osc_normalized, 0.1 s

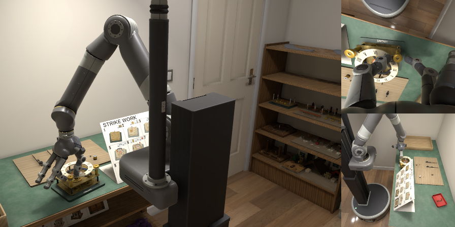R 418 247 121, 1 0 -100, -19 98 0, 34, tips 0 -30 176, 30 125 157, 0 27 178, -30 125 157. Base. Camera -746 699 842, 71 -61 -35, -65 -76 3

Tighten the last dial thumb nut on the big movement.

[-0.004, -0.001, 0.002, -0.013, 0.004, 0.327, 0.55, 0.000, 0.000, 0.000, 0.000, 0.000, 0.000, 0.000, 0.000, 0.000, 0.000, 0.000, 0.000, 0.000, 0.000, 0.000]
